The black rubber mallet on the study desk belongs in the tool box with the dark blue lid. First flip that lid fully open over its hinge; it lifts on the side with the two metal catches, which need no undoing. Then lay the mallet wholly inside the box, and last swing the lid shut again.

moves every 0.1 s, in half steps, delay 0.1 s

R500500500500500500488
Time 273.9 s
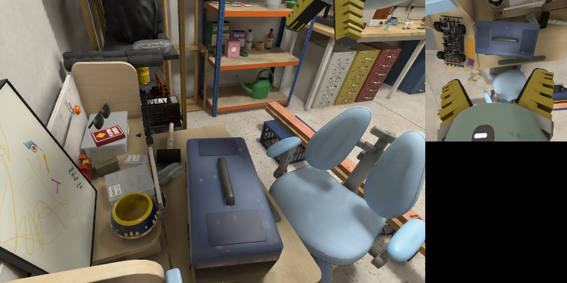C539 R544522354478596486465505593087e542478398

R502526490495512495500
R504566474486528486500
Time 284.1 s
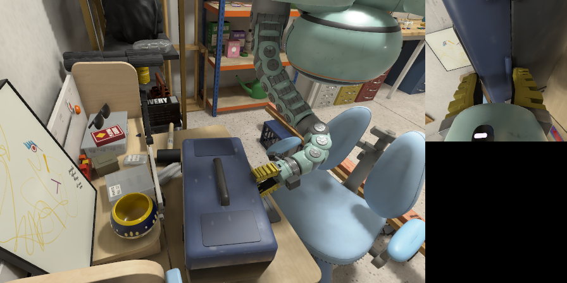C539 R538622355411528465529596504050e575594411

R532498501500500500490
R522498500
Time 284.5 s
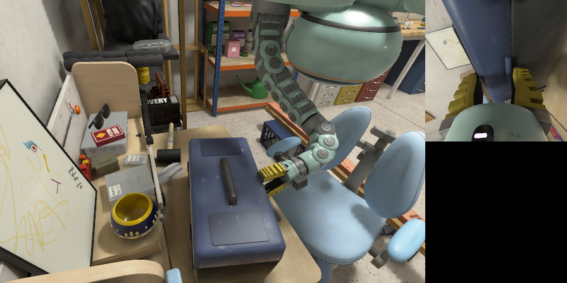C539 R543622356411528465529596504050e578592410

hold
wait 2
R502482502501498494500
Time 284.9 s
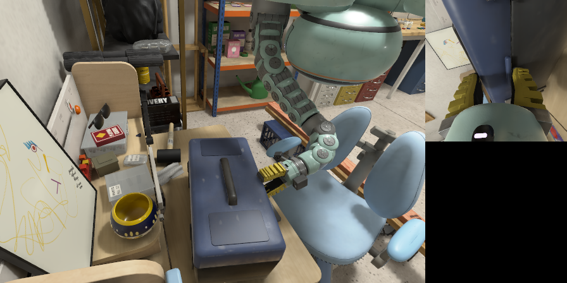C539 R543622356411528465529596504049e578592410

R502462502502498486500
R494448501503500482500
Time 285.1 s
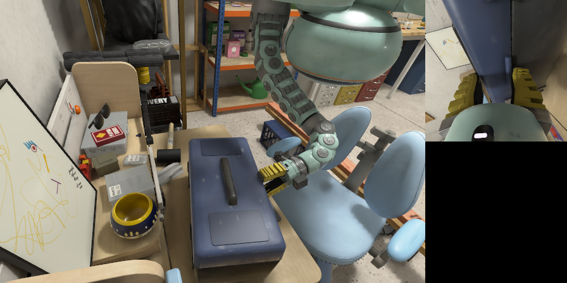C539 R543621356412531464531595504049e578593412

R488452500503500480508
R488468498502500486500
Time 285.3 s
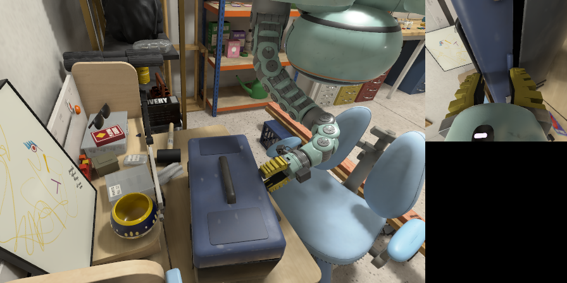C539 R544616356414538465538592505038e579591414

hold
R504502501500500500500
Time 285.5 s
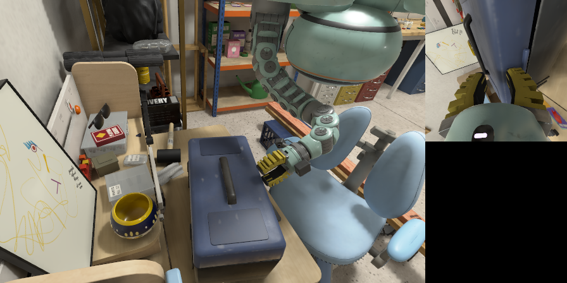C539 R542612356417543465544590506035e579589415

hold
hold
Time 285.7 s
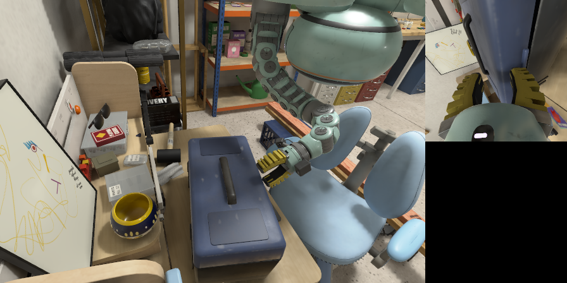C539 R542612356417543465544590506049e579589415

hold
hold
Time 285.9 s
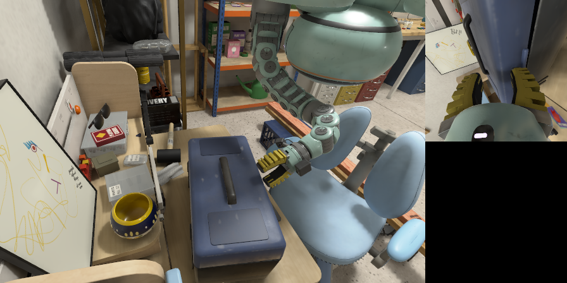C539 R542612356417543465544590506048e579589415

R511514498499502504509
R521528495499504508500
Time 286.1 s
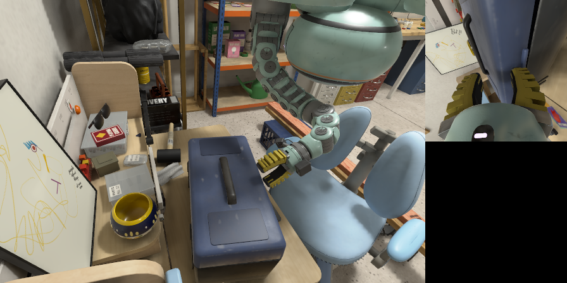C539 R542612356417543465544590506048e579589415

R517534497498502510500
R502532498498500512508
